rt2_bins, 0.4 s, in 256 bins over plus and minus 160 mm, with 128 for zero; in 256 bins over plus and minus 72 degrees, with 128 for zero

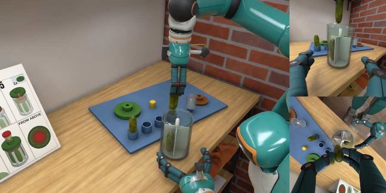R 374 -185 233, 0 0 -100, -33 94 0, 16, tips 0 -16 145, 12 16 147, -12 18 146. L 318 -95 62, 51 -86 -3, -86 -51 1, 122, tips 0 70 145, 12 -69 147, -12 -69 147. Base. Camera 265 471 609, 25 -81 -53, -95 -31 2

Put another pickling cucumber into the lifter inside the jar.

0 125 126 105 130 126 128 252 128 128 128 128 128 128 128 128 128 128 128 128 128 128 128 9 128 128 128 128 128 128 128 128 128 128 128 128
